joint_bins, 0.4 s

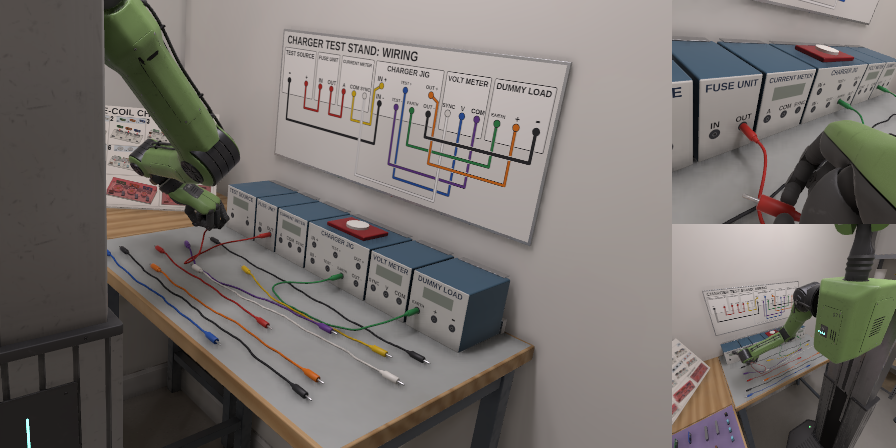R joints -12 38 93 -107 152, 269 -517 58, 14 -32 -94, -83 -55 7, 1, tips 17 35 106, 19 57 108, 7 44 65, -10 42 58. Torso joints 873. Base. Camera -907 161 536, 70 -64 -31, -65 -76 11

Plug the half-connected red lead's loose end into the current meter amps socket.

126 128 130 129 130 0 128 128 128 128 128 128 128 128 128 128 128 128 128 128 128 128
